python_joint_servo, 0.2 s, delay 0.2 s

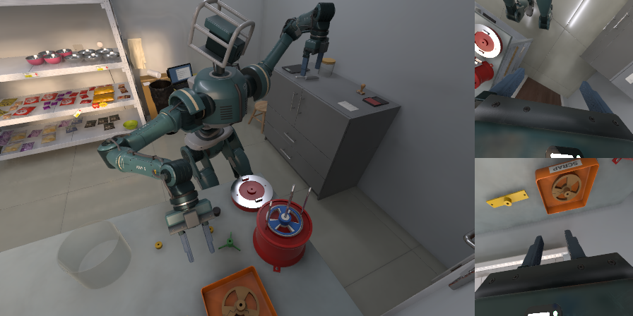R joints 79 83 -65 97 67 -70 36, 525 -529 235, 63 -23 -74, 35 94 1, 43. L joints -8 134 47 98 -38 108 -140, 317 270 441, 0 0 -100, 0 100 0, 110. Torso joints 341. Base. Camera 763 -653 775, -52 54 -66, 72 70 1
right.servo_j([1.380, 1.442, -1.126, 1.697, 1.167, -1.218, 0.628])
right.gripper.move(0.043)
left.servo_j([-0.140, 2.346, 0.819, 1.717, -0.663, 1.891, -2.443])
left.gripper.move(0.110)
torso.move(0.341)
base.move(0.000, 0.000, 0.000)

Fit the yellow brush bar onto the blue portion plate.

right.servo_j([1.243, 1.521, -1.181, 1.512, 1.284, -0.945, 0.417])
